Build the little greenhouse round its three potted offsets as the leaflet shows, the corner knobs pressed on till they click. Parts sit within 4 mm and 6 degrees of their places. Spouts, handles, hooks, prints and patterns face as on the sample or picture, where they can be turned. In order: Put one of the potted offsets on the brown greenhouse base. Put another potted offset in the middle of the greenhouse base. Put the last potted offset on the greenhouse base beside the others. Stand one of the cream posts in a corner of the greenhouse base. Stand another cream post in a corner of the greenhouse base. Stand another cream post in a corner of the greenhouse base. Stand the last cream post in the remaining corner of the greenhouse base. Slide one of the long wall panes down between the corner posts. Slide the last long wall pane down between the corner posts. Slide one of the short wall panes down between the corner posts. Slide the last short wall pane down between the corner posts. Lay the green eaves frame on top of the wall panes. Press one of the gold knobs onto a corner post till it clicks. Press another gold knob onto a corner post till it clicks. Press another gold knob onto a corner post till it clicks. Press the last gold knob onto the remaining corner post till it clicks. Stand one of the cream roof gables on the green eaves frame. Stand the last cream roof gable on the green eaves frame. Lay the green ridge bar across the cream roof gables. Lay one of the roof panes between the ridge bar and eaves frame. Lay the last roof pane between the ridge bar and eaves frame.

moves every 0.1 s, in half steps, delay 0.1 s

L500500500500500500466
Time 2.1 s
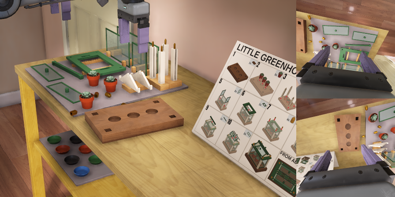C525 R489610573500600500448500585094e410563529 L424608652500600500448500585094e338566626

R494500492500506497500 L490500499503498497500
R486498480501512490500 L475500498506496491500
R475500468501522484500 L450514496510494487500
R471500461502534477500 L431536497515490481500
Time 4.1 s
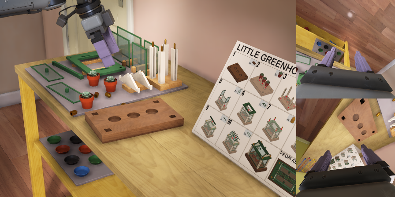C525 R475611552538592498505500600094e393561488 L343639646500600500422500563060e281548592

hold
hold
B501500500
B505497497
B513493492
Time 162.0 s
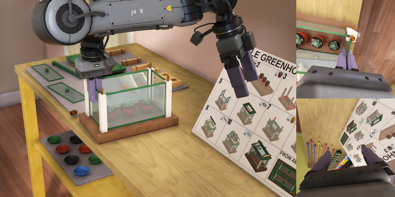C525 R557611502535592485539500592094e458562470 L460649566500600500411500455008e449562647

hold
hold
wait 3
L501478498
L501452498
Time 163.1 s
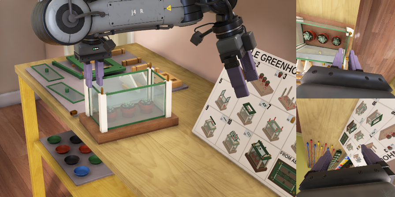C525 R557611502535592485539500592094e458562470 L460635566500600499412499453022e439562647

L474458558504464500500
L469470585504452500500
L463484597504444500500
L465494603504438500500
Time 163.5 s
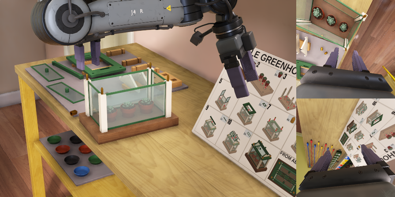C525 R557611502535592485539500592094e458562470 L454626581499600502431501428044e423557655

L467502599504436502500
L466506595504436502500e488424586
L469508589502436501500e481422572
L472510588501436503500e477428557
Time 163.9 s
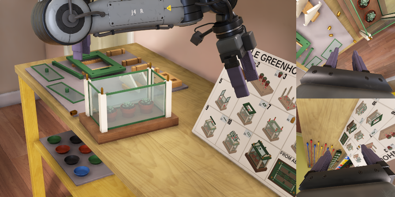C525 R557611502535592485539500592094e458562470 L446627603497600504473503404044e421542677

L476512583501436503500e475434546
L477512582502436501500e478434540
L477512582502438501500
L477514580500438500500
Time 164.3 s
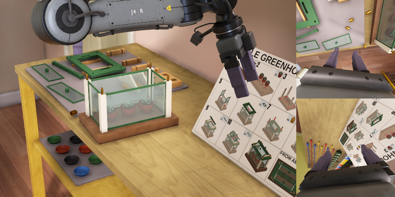C525 R557611502535592485539500592094e458561470 L441629622494600502523504403044e415526688

L480514579500436500500
L479514581500436500500
L480516579500436500500
L480518579500436500500
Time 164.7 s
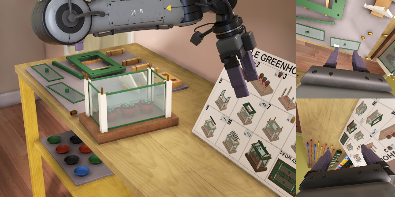C525 R557611502535592485539500592094e458561470 L436633640494600499566504425044e415513695

L481518581500436500500
L482518584501436498500
L484520585503436499500
L483522587503436499500
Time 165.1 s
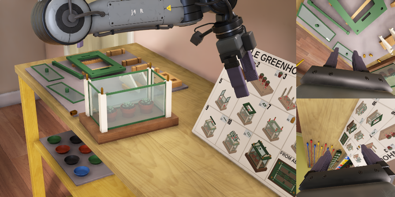C525 R557611502535592485539500592094e458561470 L432637658495600497594503466044e417503699

L484524589503436497500
L484526596503436497500
L486532599503438499500
L487536602503440499500
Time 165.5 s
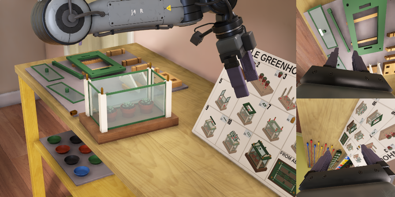C525 R557611502535592485539500592094e458561470 L429643679499600497599502515044e418500700

L489540587505448498500
L494542567504460500500
L501542533503476499500
L505538509503488499500
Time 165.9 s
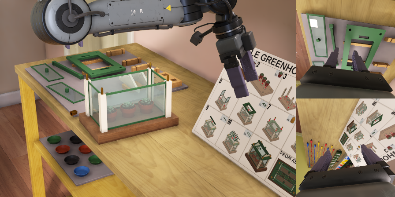C525 R557611502535592485539500592094e458561470 L427652696500600499587500549044e415506697

L503522499
L503506499
hold
hold
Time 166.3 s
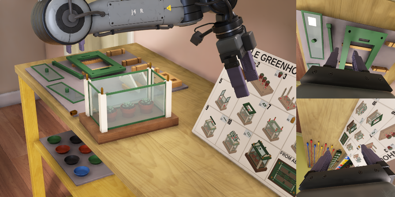C525 R557611502535592485539500592094e458561470 L428656697500600500585500552044e414511695

hold
hold
hold
L506516492
L512534483
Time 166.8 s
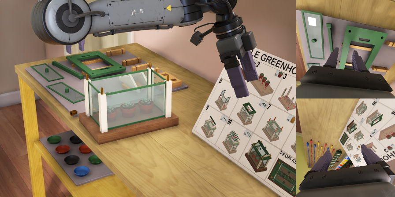C525 R557611502535592485539500592094e458561470 L428656696500600500586500552044e414511695

L513542480
L509542484
L506538492
L502530496
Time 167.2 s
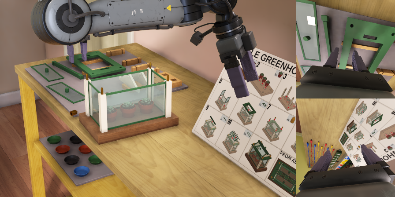C525 R557611502535592485539500592094e458561470 L430665693501600500586500552044e413521690

L500516500
hold
hold
L500500500500500500460
L500500500500500500460
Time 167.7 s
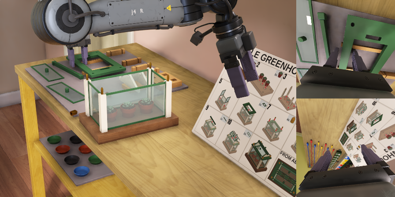C525 R557611502535592485539500592094e458561470 L430668692500600500586500552044e413525688

L500500500500500500460
hold
L500500500500500500464
hold
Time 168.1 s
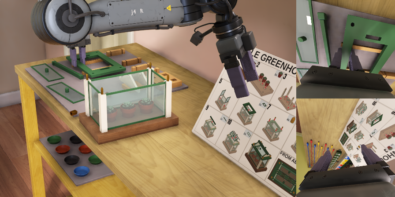C525 R557611502535592485539500592094e458561470 L430668692500600500586500552026e413525688

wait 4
L502480496500498500500
L505460489500494500500
L515450472499486497500
L524446445498478495500
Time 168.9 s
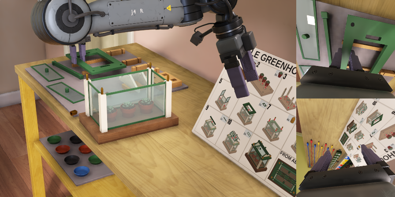C525 R557611502535592485539500592094e458561470 L431664691500600500584500554026e413521690

L534446423499472493500
L541448409499466493500
L543452403499460493500
L544454401499460493500
